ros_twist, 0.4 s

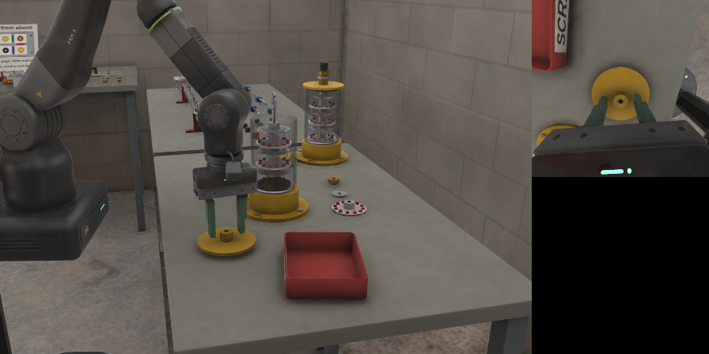R 472 -172 36, 0 0 -100, -95 -31 0, 46. Base. Camera 527 -1110 475, 2 94 -34, 100 -2 0

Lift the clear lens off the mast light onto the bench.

twist: {linear: {x: 0.011, y: 0.018, z: 0.173}, angular: {x: 0.00, y: 0.00, z: 0.00}}
gripper: {position: 0.086}
cmd_vel: {linear: {x: 0.000, y: 0.000}, angular: {z: 0.000}}
